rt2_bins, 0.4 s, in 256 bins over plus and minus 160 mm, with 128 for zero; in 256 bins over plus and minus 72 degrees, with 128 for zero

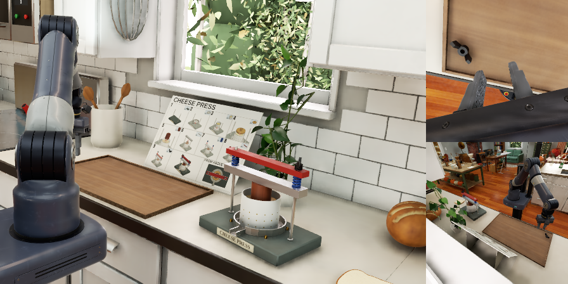R 417 417 92, 0 -1 -100, 52 -86 1, 36. Base. Camera -502 -894 539, 77 59 -24, 62 -78 7

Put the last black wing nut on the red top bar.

0 125 174 107 128 128 157 172 128 128 128
